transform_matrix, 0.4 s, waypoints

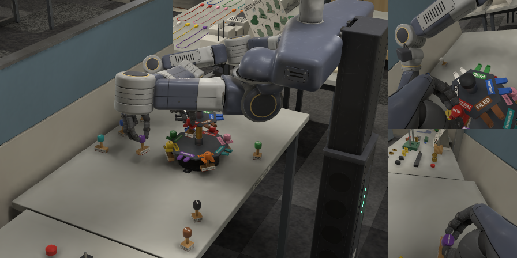R 544 32 99, -36 18 -92, 43 90 1, 17, tips 15 29 124, 23 62 125, 6 60 125, -10 42 56, -22 41 51. L 386 -6 187, -12 -17 -98, -80 60 -1, 22, tips 15 -28 125, 24 -65 126, 6 -63 125, -10 -43 56, -22 -42 51. Base. Camera -366 1414 1005, 41 -78 -47, -89 -46 1
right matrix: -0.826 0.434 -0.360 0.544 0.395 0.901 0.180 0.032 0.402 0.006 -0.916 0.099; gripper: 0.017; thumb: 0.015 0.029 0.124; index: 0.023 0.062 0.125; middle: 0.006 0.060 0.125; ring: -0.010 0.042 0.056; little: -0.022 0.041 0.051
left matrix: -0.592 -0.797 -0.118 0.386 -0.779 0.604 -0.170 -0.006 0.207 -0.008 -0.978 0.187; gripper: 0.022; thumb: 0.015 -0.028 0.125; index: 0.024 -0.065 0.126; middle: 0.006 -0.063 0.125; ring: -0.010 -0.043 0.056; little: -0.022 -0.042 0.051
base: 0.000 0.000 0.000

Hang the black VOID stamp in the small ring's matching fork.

right matrix: -0.919 0.012 -0.393 0.506 0.010 1.000 0.009 0.049 0.393 0.004 -0.919 0.100; gripper: 0.003; thumb: 0.016 0.042 0.121; index: 0.022 0.057 0.123; middle: 0.006 0.053 0.122; ring: -0.010 0.043 0.056; little: -0.021 0.041 0.051
left matrix: -0.585 -0.803 -0.115 0.396 -0.785 0.596 -0.171 0.033 0.206 -0.010 -0.979 0.199; gripper: 0.041; thumb: 0.015 -0.018 0.125; index: 0.024 -0.075 0.126; middle: 0.006 -0.074 0.126; ring: -0.010 -0.041 0.063; little: -0.021 -0.039 0.057
